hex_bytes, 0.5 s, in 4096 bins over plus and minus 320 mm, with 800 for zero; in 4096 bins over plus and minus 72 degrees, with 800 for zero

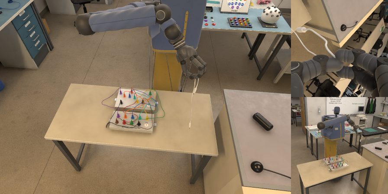R 268 683 701, 52 66 -54, 55 -74 -38, 0, tips 0 -5 156, 15 2 158, -15 5 158. Base. Camera 1249, 0 77 64, 100 0 0

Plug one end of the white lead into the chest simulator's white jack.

8277098F886780B7D3FFF800800800800800800800800800800800800
